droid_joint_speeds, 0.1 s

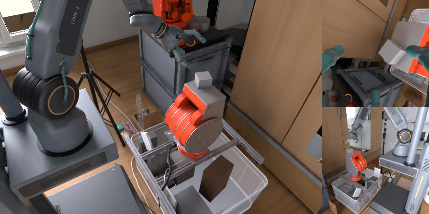R joints -27 31 122 -118 41 -48, 604 119 878, 71 -26 -66, -63 18 -75, 111, tips 0 -64 147, 55 32 146, -55 31 146. Torso joints 427. Camera 82 -550 1386, 36 63 -69, 87 -50 0

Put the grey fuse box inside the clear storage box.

[0.11, 0.31, -0.13, -0.34, 0.01, 0.39, 0.22, 0.000, 0.000, 0.000, 0.000, 0.000, 0.000, 0.000, 0.000, 0.000, 0.000]
